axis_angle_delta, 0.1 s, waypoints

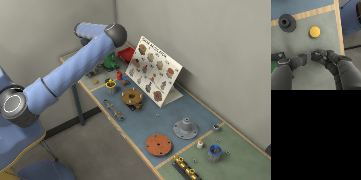R 685 75 33, 0 0 -100, -88 47 0, 22, tips 0 -25 175, 15 19 178, -15 19 178. Base. Camera -140 -1196 1233, 51 52 -68, 70 -72 -2

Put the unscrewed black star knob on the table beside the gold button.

position: -0.1 0.0 -0.1; rotation: -0.38 0.14 0.91 0.4; gripper: 2.8; thumb: 0.0 -0.3 0.0; index: 0.0 0.4 0.0; middle: 0.0 0.4 0.0
base: 0.0 0.0 0.0
